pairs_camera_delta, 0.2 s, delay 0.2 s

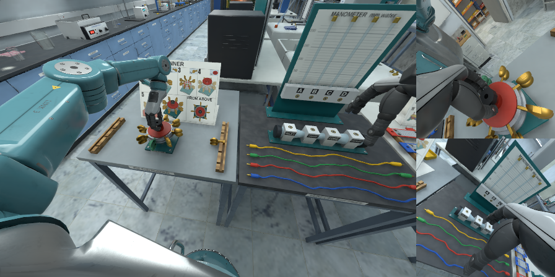R 354 -37 329, 0 68 74, 34 -69 64, 96, tips 15 -12 123, 21 106 124, 4 106 125. L -211 -61 599, 0 68 74, 13 -73 67, 31, tips 15 -23 124, 21 -70 125, 4 -68 124. Base. Camera 1365, 0 -68 -74

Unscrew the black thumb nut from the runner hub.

R: position x=+0 y=+0 z=+0 thumb thumb_x=+0 thumb_y=+0 thumb_z=+0 | L: position x=-1 y=+0 z=+0 rotation rx=+0.0 ry=-18.5 rz=-20.2 grip=-16 thumb thumb_x=+1 thumb_y=-13 thumb_z=-2 index index_x=-1 index_y=+10 index_z=-2 middle middle_x=+0 middle_y=+3 middle_z=-1 | base forward=+0 left=+0 turn_left=+0.0
